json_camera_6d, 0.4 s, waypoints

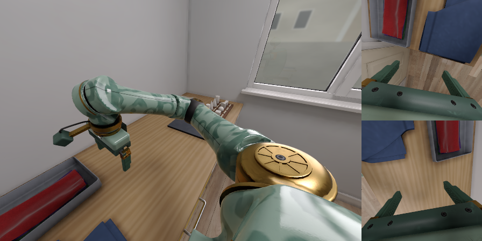R -211 110 391, -21 76 62, -82 -48 31, 108. L -422 288 104, -21 76 62, 82 48 -31, 110. Base. Head -57 31. Camera 539, 0 -85 -52
{"right": {"position": [-0.211, 0.110, 0.391], "rotation": [-0.528, 0.446, -0.723, -0.823, -0.478, 0.307], "gripper": 0.108}, "left": {"position": [-0.422, 0.288, 0.104], "rotation": [0.535, -0.436, 0.724, 0.817, 0.484, -0.313], "gripper": 0.110}, "base": [0.000, 0.000, 0.000], "head": [-1.001, 0.550]}

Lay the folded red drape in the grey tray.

{"done": true}
